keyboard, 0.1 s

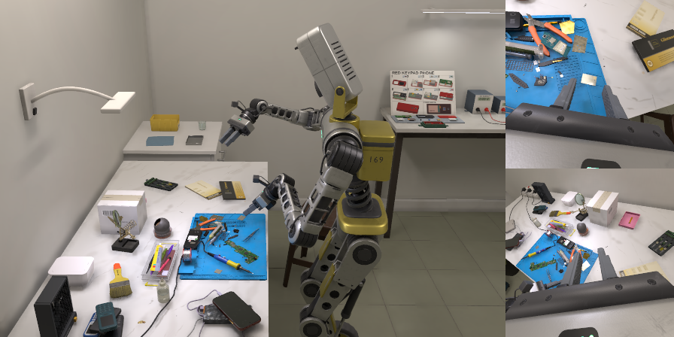R -111 694 1860, -66 57 -49, -59 0 80, 30. L -10 937 1730, -64 71 30, 42 0 91, 49. Base. Camera 991, 0 40 92, 100 0 0

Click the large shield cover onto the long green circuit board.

L> a3 f2 w2
